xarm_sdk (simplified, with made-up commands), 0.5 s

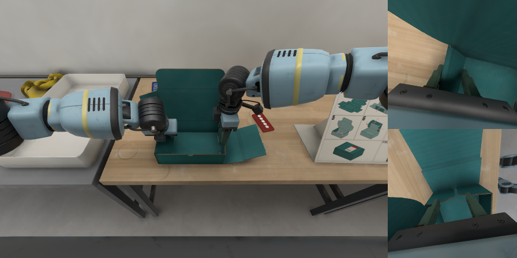R 533 -107 884, 1 0 -100, -100 -2 -1, 61. L 552 113 843, 38 1 -93, 1 -100 0, 43. Base. Head 0 50. Camera 185 0 1318, 64 0 -77, 0 -100 0
right.set_servo_cartesian([533.4, -106.9, 883.8, -179.6, 0.1, -88.9])
right.set_gripper_position(475)
left.set_servo_cartesian([552.2, 112.7, 842.7, -179.8, -22.3, 0.5])
left.set_gripper_position(335)
base.move(0.0, 0.0, 0.0)
head.move(0.0, 50.0)

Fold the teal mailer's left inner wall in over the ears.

right.set_servo_cartesian([529.5, -108.2, 870.7, -180.1, -0.2, -88.8])
right.set_gripper_position(483)
left.set_servo_cartesian([560.4, 126.1, 832.4, -180.1, -28.2, 0.6])
left.set_gripper_position(228)
base.move(0.0, -0.1, 0.0)
